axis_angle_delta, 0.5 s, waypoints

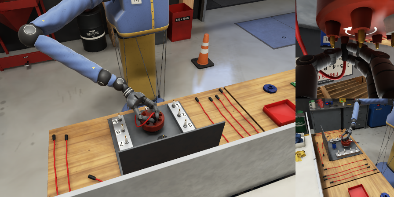R 839 -177 141, 76 48 -44, -51 86 5, 7, tips 0 -17 175, 15 13 178, -15 13 177. Base. Camera 1603 -412 1003, -72 20 -67, 30 95 -4

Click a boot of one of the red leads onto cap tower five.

position: 0.0 0.0 0.2; rotation: -0.86 0.49 0.15 0.2; gripper: 0.0; thumb: 0.0 3.3 -1.9; index: 0.0 -2.8 -1.4; middle: 0.0 -2.6 -1.3
base: 0.0 0.0 0.0
